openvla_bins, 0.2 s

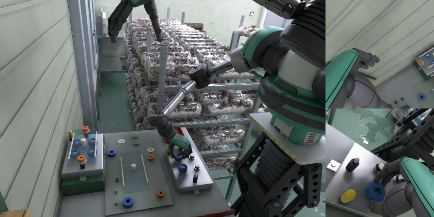R 74 213 989, -6 88 47, 99 0 14, 33, tips 15 21 125, 24 69 126, 6 69 126, -10 41 66, -21 39 59. L -65 -183 559, -6 87 48, 97 -5 22, 96, tips 15 12 123, 21 -106 124, 4 -106 125, -13 -107 122, -28 -104 102. Base. Camera 720, 6 -87 -48

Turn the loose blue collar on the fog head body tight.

128 128 128 124 179 156 43 129 135 127 128 125 128 128 125 127 128 128 127 129 128 126 128 128 128 128 128 128 255 128 128 128 128 128 128 128 128 128 128 128 128 128 128 128 128 128 128
